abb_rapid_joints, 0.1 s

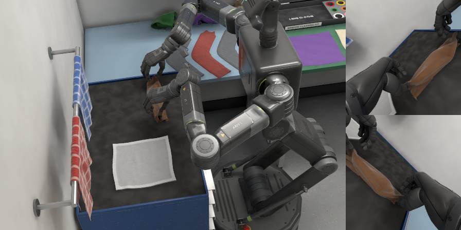R joints 86 63 -81 134 47 -68 63, 439 -179 1012, 21 5 -98, 95 24 21, 23, tips 15 28 124, 21 66 125, 4 65 125, -12 66 122, -28 68 109. L joints 84 30 -77 124 43 -89 73, 445 22 1020, 16 -5 -99, -95 27 -17, 22, tips 15 -29 124, 21 -66 125, 4 -66 125, -13 -65 122, -27 -68 109. Torso joints 295. Base. Camera 474 1300 2286, -5 -70 -72, -99 13 -6
T_ROB_R: MoveAbsJ [85.8,63.2,-81.1,134.4,47.3,-68.4,63.4], vmax, fine, tool0;
T_ROB_R: g_MoveTo 22.7;
T_ROB_R: Set_thumb [14.9,27.8,124.0];
T_ROB_R: Set_index [21.1,65.8,125.4];
T_ROB_R: Set_middle [4.0,65.3,125.2];
T_ROB_R: Set_ring [-12.3,65.8,121.6];
T_ROB_R: Set_little [-27.6,67.7,109.1];
T_ROB_L: MoveAbsJ [83.7,30.3,-76.8,124.0,43.5,-88.6,72.8], vmax, fine, tool0;
T_ROB_L: g_MoveTo 22.1;
T_ROB_L: Set_thumb [15.1,-28.6,124.3];
T_ROB_L: Set_index [21.0,-65.6,125.4];
T_ROB_L: Set_middle [3.9,-65.8,125.4];
T_ROB_L: Set_ring [-12.6,-65.5,121.7];
T_ROB_L: Set_little [-27.5,-67.9,109.2];
Set_torso [294.6];
Set_base [0.0,0.0,0.0];

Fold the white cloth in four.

T_ROB_R: MoveAbsJ [88.6,61.5,-80.1,131.7,53.9,-70.9,60.4], vmax, fine, tool0;
T_ROB_R: g_MoveTo 22.6;
T_ROB_R: Set_thumb [14.9,27.6,123.8];
T_ROB_R: Set_index [21.1,66.3,125.4];
T_ROB_R: Set_middle [4.0,65.1,125.1];
T_ROB_R: Set_ring [-12.9,65.8,121.6];
T_ROB_R: Set_little [-27.5,67.5,109.0];
T_ROB_L: MoveAbsJ [84.8,33.4,-74.4,121.8,50.3,-85.9,66.0], vmax, fine, tool0;
T_ROB_L: g_MoveTo 22.2;
T_ROB_L: Set_thumb [15.0,-28.7,124.3];
T_ROB_L: Set_index [20.6,-65.8,125.4];
T_ROB_L: Set_middle [3.8,-66.5,125.1];
T_ROB_L: Set_ring [-12.9,-65.7,121.9];
T_ROB_L: Set_little [-28.0,-67.5,109.5];
